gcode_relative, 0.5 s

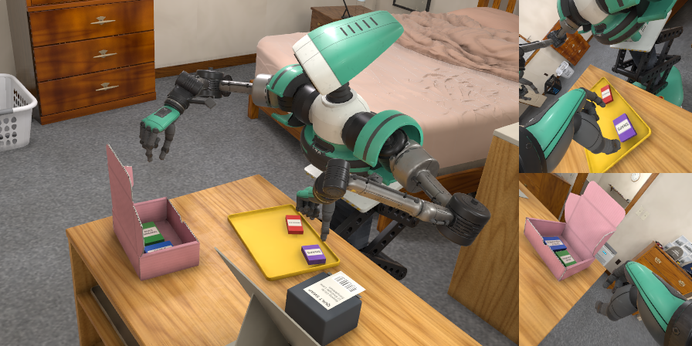R 588 -173 954, 22 10 -97, 93 29 24, 17, tips 15 24 125, 15 69 125, 6 43 74, -10 41 66, -21 39 60. L 378 269 922, -1 0 -100, 37 93 0, 49, tips 15 -3 124, 15 -90 125, 6 -43 74, -10 -40 66, -21 -39 60. Base. Camera 1216 1120 1717, -53 -69 -49, -82 57 7

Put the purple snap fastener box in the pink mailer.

T1 G91 G1 X0.0 Y0.0 Z0.0 A0.0 B0.0 C0.0 S17.3
T2 G91 G1 X0.6 Y-2.1 Z-67.2 A0.0 B-0.1 C0.5 S44.4
T2 M100 (thumb) -0.1 -1.2 0.0
T2 M100 (index) 0.0 1.5 -1.0
T2 M100 (middle) 0.0 -1.0 -0.1
